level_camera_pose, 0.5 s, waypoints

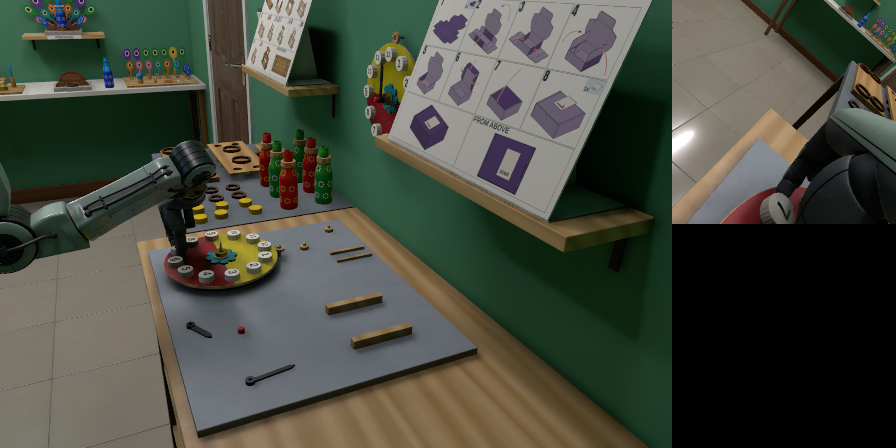R -347 552 1073, 0 100 0, -50 0 86, 17, tips 19 30 149, 21 79 150, 9 53 76, -14 51 68. Base. Camera 610, 1 42 91, 100 -2 0
R413638518500600500450500586017t500500500i500500500m500500500r500500500 B500500500

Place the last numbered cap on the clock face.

R413638518500600501450500586023t500496500i500503500
